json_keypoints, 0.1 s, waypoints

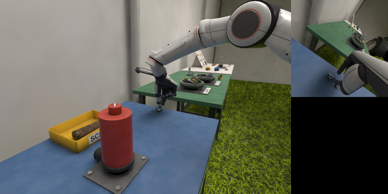R 684 -510 57, 1 0 -100, -7 -100 0, 11, tips 22 43 176, 22 89 178, 9 62 106, -14 57 94, -31 55 84. Camera 393 319 383, 41 -86 -31, -90 -43 0
{"arm": {"points": [683.7, -510.6, 176.5, 685.6, -495.2, 56.5, 683.3, -525.8, 56.5], "thumb": [21.5, 43.2, 176.4], "index": [22.0, 88.8, 177.7], "middle": [9.1, 61.8, 105.6], "ring": [-13.9, 57.1, 93.7], "little": [-30.5, 55.3, 84.5]}}

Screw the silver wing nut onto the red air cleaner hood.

{"arm": {"points": [683.9, -511.5, 176.5, 685.1, -501.3, 56.4, 683.7, -522.4, 56.5], "thumb": [21.7, 48.7, 175.3], "index": [22.5, 84.1, 176.8], "middle": [9.1, 61.8, 104.4], "ring": [-14.1, 57.1, 92.6], "little": [-29.9, 55.4, 84.5]}}
